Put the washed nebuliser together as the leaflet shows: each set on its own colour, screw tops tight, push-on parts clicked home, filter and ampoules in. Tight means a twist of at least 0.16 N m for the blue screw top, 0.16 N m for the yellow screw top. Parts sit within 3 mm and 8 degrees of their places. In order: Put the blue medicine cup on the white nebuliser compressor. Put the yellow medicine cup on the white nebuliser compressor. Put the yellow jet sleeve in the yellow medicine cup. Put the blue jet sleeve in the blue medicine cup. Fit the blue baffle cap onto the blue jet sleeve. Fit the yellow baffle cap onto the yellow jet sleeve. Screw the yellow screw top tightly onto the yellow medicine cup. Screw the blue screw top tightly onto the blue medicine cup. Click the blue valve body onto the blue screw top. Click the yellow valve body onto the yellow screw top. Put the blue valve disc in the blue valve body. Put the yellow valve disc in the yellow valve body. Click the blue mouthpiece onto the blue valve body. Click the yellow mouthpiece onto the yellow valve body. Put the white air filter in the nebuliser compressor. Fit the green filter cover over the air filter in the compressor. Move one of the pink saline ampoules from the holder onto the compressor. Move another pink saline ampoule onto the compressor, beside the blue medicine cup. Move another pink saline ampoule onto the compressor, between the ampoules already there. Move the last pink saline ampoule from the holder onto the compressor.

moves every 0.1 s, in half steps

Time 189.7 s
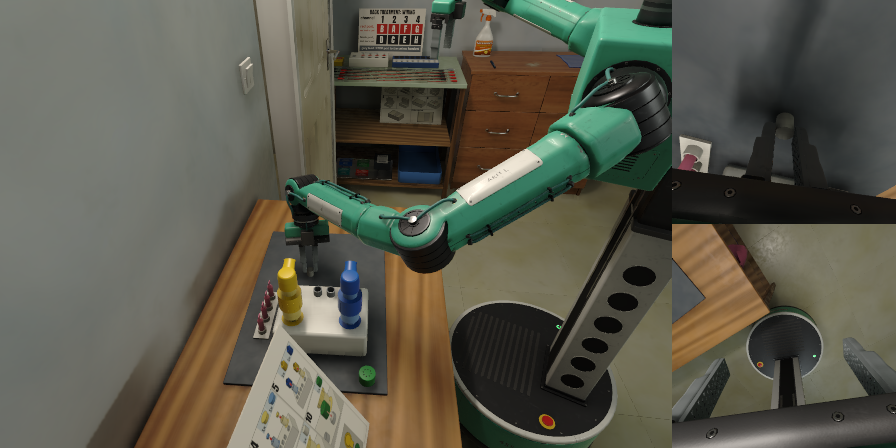C539 R567580533500600500549500587110e626553600 L476689435503594466600500510017e535620385

L501434492
L499404480
L495398456
L492414434
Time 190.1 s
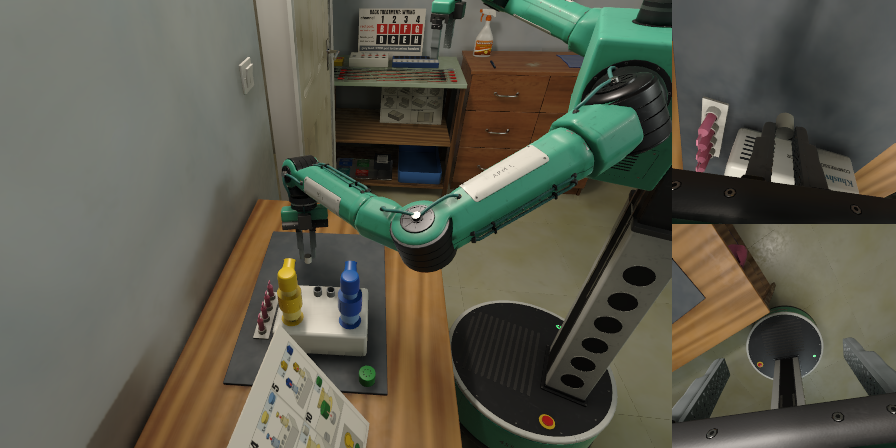C539 R567580533500600500549500587110e626553600 L475672431503594466600501509017e534614378

L487438413
L487462401
L487482403
L489496417
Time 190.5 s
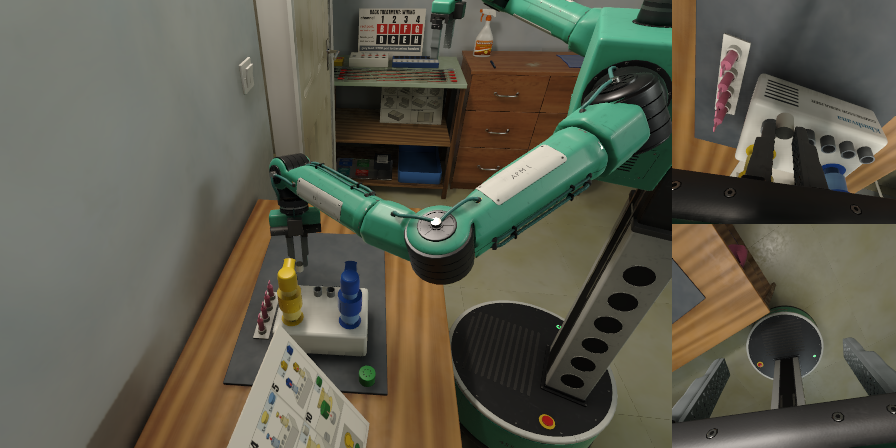C539 R567580533500600500549500587110e626553600 L472663411503594466600500510017e537607365

L493500440
L496500462
L499502482
hold
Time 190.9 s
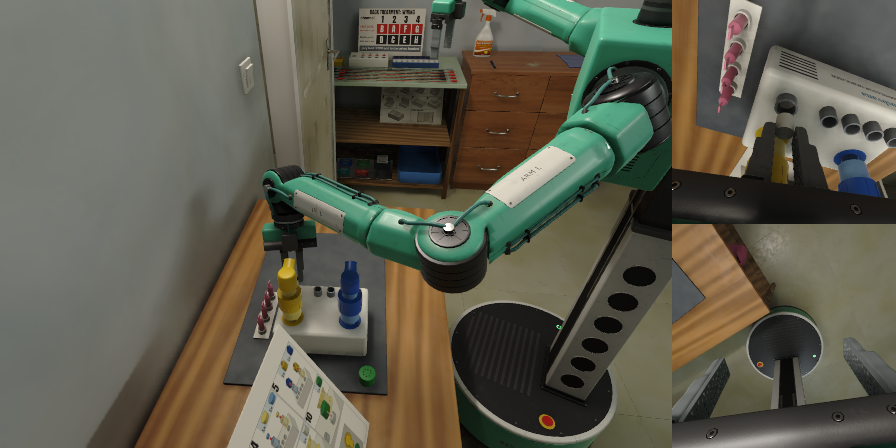C539 R567580533500600500549500587110e626553600 L471664402503594466600500510017e539606360

hold
hold
L504506499
L504514499
L502516502
